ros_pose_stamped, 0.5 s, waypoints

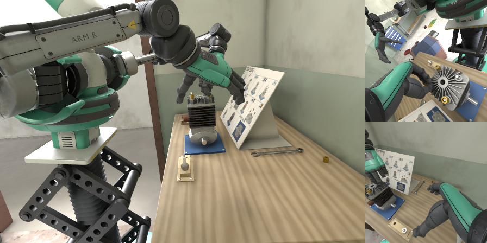R 418 -205 251, -8 57 -82, 99 15 1, 96, tips 15 -17 120, 21 111 121, 4 111 122, -13 112 119, -28 109 99. L 448 67 212, 1 1 -100, 50 87 1, 2, tips 18 -38 123, 23 -52 123, 6 -58 125, -10 -42 56, -22 -42 51. Base. Camera 373 -680 347, -3 95 -30, 100 1 -9
right_pose: {position: {x: 0.4184, y: -0.2046, z: 0.2513}, orientation: {x: -0.623, y: -0.722, z: -0.198, w: 0.225}}
right_gripper: {position: 0.0960}
right_thumb: {thumb_x: 0.0153, thumb_y: -0.0173, thumb_z: 0.1202}
right_index: {index_x: 0.0209, index_y: 0.1109, index_z: 0.1212}
right_middle: {middle_x: 0.0039, middle_y: 0.1114, middle_z: 0.1224}
right_ring: {ring_x: -0.0131, ring_y: 0.1116, ring_z: 0.1188}
right_little: {little_x: -0.0278, little_y: 0.1092, little_z: 0.0987}
left_pose: {position: {x: 0.4480, y: 0.0671, z: 0.2124}, orientation: {x: 0.259, y: 0.966, z: 0.004, w: 0.002}}
left_gripper: {position: 0.0018}
left_thumb: {thumb_x: 0.0181, thumb_y: -0.0380, thumb_z: 0.1234}
left_index: {index_x: 0.0233, index_y: -0.0518, index_z: 0.1233}
left_middle: {middle_x: 0.0065, middle_y: -0.0578, middle_z: 0.1247}
left_ring: {ring_x: -0.0100, ring_y: -0.0421, ring_z: 0.0562}
left_little: {little_x: -0.0217, little_y: -0.0420, little_z: 0.0513}
base: {forward: 0.0000, left: 0.0000, turn_left: 0.000}

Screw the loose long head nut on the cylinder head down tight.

right_pose: {position: {x: 0.4198, y: -0.2056, z: 0.2507}, orientation: {x: -0.623, y: -0.722, z: -0.198, w: 0.226}}
right_thumb: {thumb_x: 0.0152, thumb_y: -0.0175, thumb_z: 0.1199}
right_index: {index_x: 0.0211, index_y: 0.1115, index_z: 0.1207}
right_middle: {middle_x: 0.0042, middle_y: 0.1108, middle_z: 0.1231}
right_little: {little_x: -0.0280, little_y: 0.1096, little_z: 0.0993}
left_pose: {position: {x: 0.4500, y: 0.0634, z: 0.2110}, orientation: {x: 0.564, y: 0.826, z: -0.005, w: 0.001}}
left_gripper: {position: 0.0026}
left_thumb: {thumb_x: 0.0179, thumb_y: -0.0369, thumb_z: 0.1235}
left_index: {index_x: 0.0234, index_y: -0.0527, index_z: 0.1234}
left_middle: {middle_x: 0.0066, middle_y: -0.0590, middle_z: 0.1246}
left_ring: {ring_x: -0.0102, ring_y: -0.0428, ring_z: 0.0555}
left_little: {little_x: -0.0214, little_y: -0.0420, little_z: 0.0512}
base: {forward: 0.0000, left: -0.0001, turn_left: 0.000}
